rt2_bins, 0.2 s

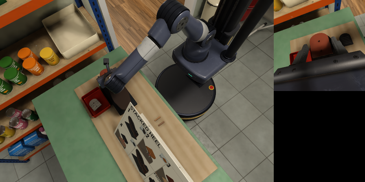R 593 -162 171, -6 -71 -70, -100 8 -1, 67. Base. Camera 678 329 955, -18 -36 -92, -78 62 -9

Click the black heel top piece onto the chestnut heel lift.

0 128 128 128 128 128 128 100 128 128 128
